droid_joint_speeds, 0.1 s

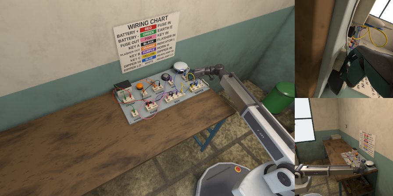R joints 13 89 250 74 -71 -163, 897 -4 45, 89 31 -34, -32 95 1, 0, tips 16 39 104, 19 57 104, 7 32 70, -8 29 64, -17 31 57. Torso joints 438. Base. Camera 158 648 841, 60 -23 -76, -39 -92 -3

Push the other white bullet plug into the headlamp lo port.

[-0.01, 0.02, -0.008, -0.01, 0.00, 0.02, 1.00, -0.008, -0.028, 0.033, -0.008, 0.017, 0.037, 0.000, 0.000, 0.000, 0.000, 0.000, 0.000, -0.009, -0.002, -0.022, 0.002, 0.000, 0.000, 0.00]
